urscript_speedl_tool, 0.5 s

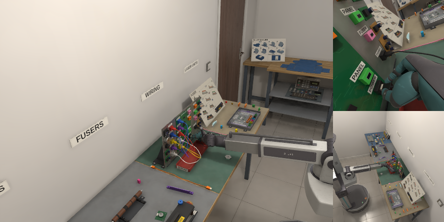R 127 1043 1535, -78 43 46, 56 15 81, 0, tips 12 36 122, 16 61 122, 7 33 70, -8 29 64, -17 31 57. Base. Camera 1964, -3 47 88, 100 6 0

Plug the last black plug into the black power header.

speedl(in_tool([0.003, -0.001, 0.002, 0.01, 0.03, -0.01]), a=5)
rq_move(254)
set_thumb([0.000, 0.000, 0.000])
set_index([0.002, -0.003, 0.000])
set_middle([0.000, 0.000, 0.000])
set_ring([0.000, 0.000, 0.000])
set_little([0.000, 0.000, 0.000])
set_base([0.000, 0.000, 0.000])
